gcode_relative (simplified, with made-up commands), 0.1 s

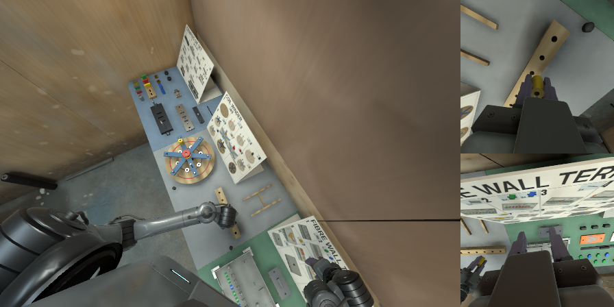R 220 -324 227, 0 0 -100, -50 -87 0, 46. L 218 48 76, 0 0 -100, -96 29 0, 23. Base. Head 29 68. Camera 210 28 968, 33 18 -93, 48 -88 0

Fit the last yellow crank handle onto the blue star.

T2 G91 G1 X20.0 Y5.1 Z7.2 A0.0 B0.0 C0.0 S0.0
